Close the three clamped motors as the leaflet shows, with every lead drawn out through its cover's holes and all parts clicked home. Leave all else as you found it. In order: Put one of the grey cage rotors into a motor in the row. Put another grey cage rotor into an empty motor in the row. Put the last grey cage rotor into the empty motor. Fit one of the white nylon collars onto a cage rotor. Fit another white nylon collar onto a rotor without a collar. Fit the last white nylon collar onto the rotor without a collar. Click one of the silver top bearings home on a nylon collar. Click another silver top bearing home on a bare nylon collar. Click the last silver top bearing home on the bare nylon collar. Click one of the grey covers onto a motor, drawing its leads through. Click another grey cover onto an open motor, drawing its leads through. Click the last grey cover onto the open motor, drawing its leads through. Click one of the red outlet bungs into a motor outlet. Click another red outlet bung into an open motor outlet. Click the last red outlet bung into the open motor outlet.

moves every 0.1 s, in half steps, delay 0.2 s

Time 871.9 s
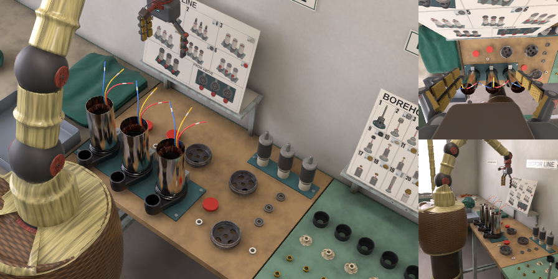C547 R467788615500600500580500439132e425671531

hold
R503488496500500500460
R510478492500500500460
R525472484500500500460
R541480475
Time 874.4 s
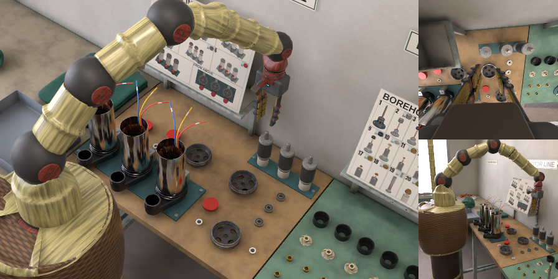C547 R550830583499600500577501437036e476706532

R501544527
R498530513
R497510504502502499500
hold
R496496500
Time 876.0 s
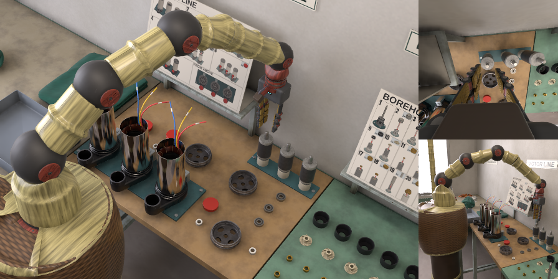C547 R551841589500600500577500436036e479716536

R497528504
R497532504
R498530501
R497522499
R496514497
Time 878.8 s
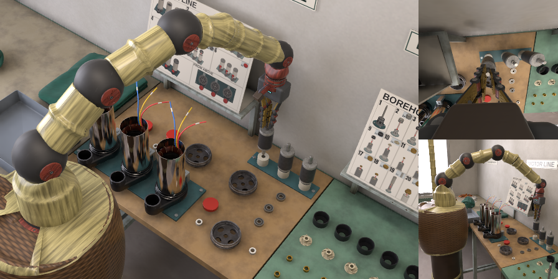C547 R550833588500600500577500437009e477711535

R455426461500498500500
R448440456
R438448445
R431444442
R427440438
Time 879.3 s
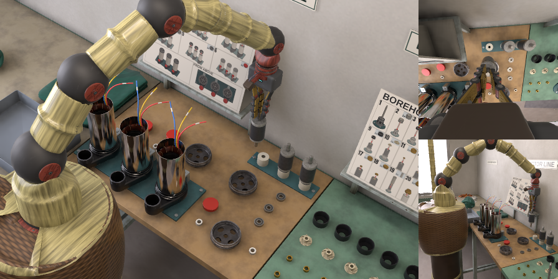C547 R539819578500600501578500437009e466692526

R425440439498498501500
R422442438
R423444440
R422444442
R421444443
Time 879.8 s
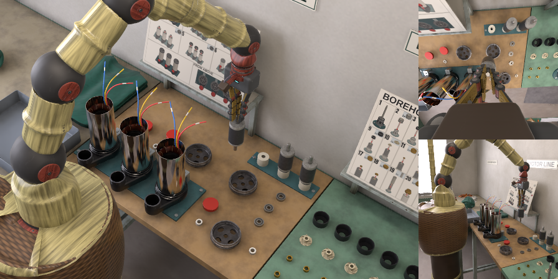C547 R519807562501600501578500438009e449675513

R418444447499498503500
R416444451
R413448459
R414452468
R419458486498498501500
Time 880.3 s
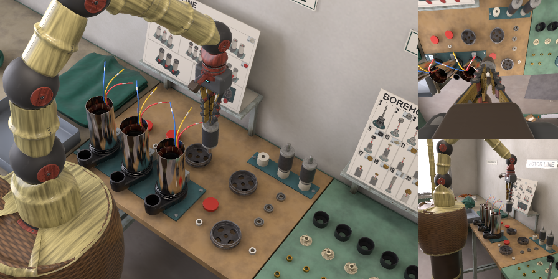C547 R498795549500600501579500439009e429663500

R427466500
R440476511
R449484515
R453490522
R454498523
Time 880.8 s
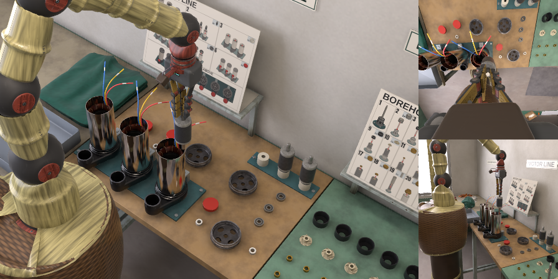C547 R479789549500600500579500439009e416659494

R466506517
R481510506
R494504501
hold
R501490497
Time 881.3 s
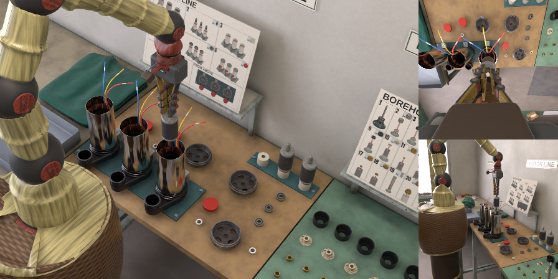C547 R473792553500600500579500439009e415659495

hold
hold
hold
R501492497
R503492496
hold
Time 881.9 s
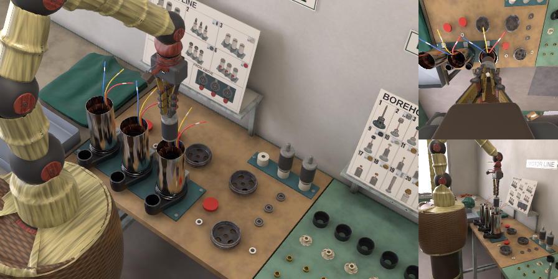C547 R473792553500600500579500439009e415659495

R500490496
hold
hold
hold
hold
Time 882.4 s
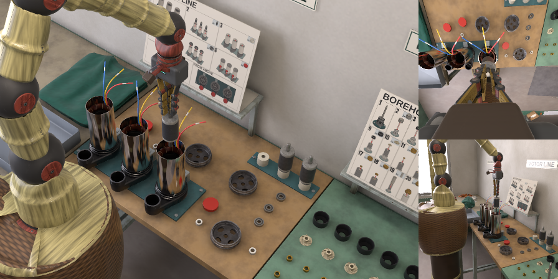C547 R473792552500600500579500439009e415659495

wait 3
R499500498
R497512499e513500516
R498530501e523504524
R500544500502500499500e531512531
R499556498
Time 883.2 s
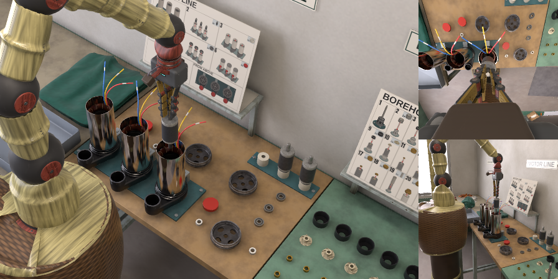C547 R473796553500600500579500439009e417659497

R498558497
R498560497
R498560497
R498556497
R498550497
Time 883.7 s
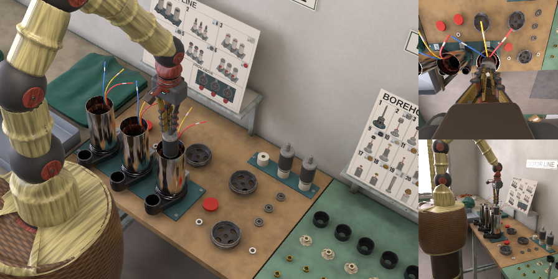C547 R473814553500600501579500439009e426665506

R498538497
R498530497
R499524498
R498526497
R499524498
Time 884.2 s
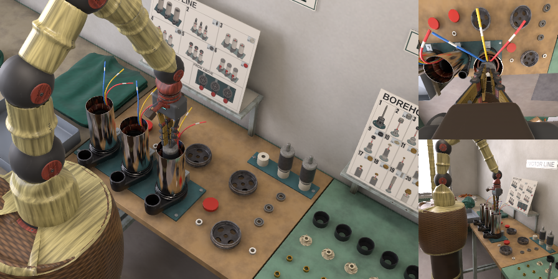C547 R473827553500600501579500439009e433670512

R499524498
R498522497
R498514497
R498504497
hold
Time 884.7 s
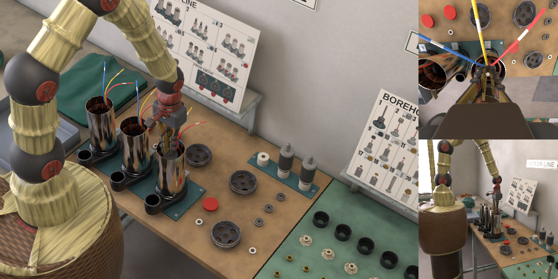C547 R473835553501600500579500439009e437675517

hold
R499490498
hold
hold
hold
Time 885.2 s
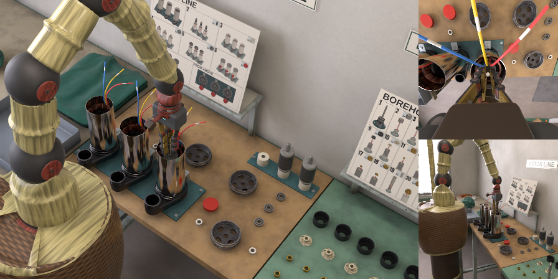C547 R473835553500600500579500439009e437675517

R499498498500500500519
hold
hold
hold
hold
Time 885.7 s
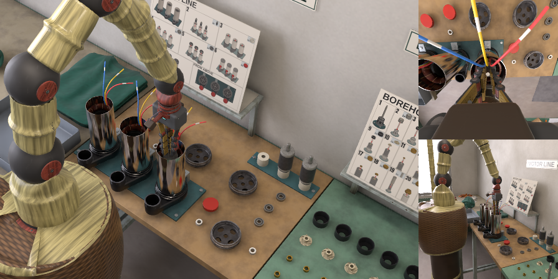C547 R473835553500600500579500439010e437675517

hold
hold
hold
R500492496
R498484497
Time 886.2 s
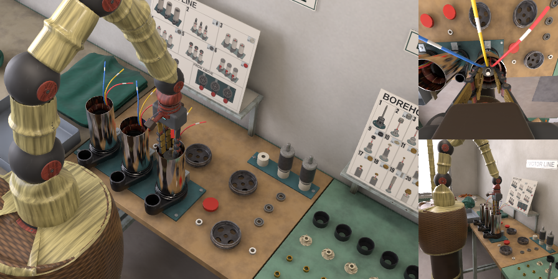C547 R473835553500600500579500439029e437675517

R499472498
R501454497
R503434498
R506416499
R513408499500498500508
